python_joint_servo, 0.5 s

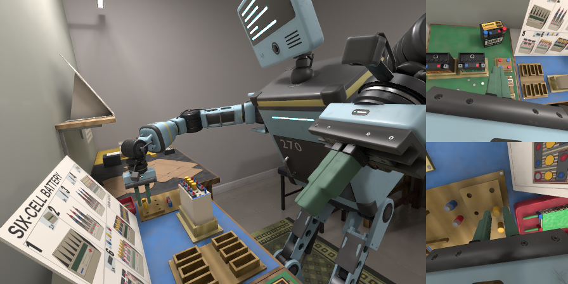R joints 115 35 -100 66 -87 80 -59, 628 -287 43, 0 0 -100, 100 1 0, 23. L joints 144 82 -96 128 80 -66 36, 496 342 284, 69 -17 -70, -24 -97 0, 0. Torso joints 407. Base. Camera 674 485 408, -41 -88 -22, -89 44 -10
right.servo_j([2.009, 0.609, -1.745, 1.153, -1.510, 1.388, -1.036])
right.gripper.move(0.023)
left.servo_j([2.507, 1.436, -1.678, 2.238, 1.402, -1.149, 0.632])
left.gripper.move(0.000)
torso.move(0.407)
base.move(0.000, 0.000, 0.000)

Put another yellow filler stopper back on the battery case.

right.servo_j([2.008, 0.608, -1.744, 1.153, -1.511, 1.386, -1.035])
